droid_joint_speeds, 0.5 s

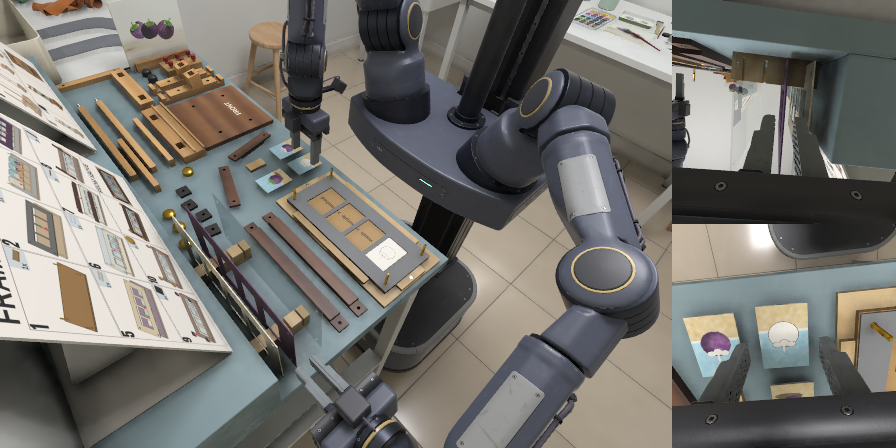R joints -13 31 -17 139 -47 15 45, 293 -204 49, 0 1 -100, 2 100 1, 61. L joints 36 82 37 39 13 86 -114, 612 203 71, -1 -97 -26, 100 0 -3, 16. Torso joints 537. Base. Camera 742 344 634, -47 -44 -77, -74 67 7

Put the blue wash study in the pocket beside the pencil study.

[-0.01, 0.03, -0.02, -0.01, -0.01, -0.02, 0.02, 0.44, 0.00, 0.00, 0.00, 0.00, 0.00, 0.00, 0.00, 0.86, 0.000, 0.000, 0.000, 0.000]
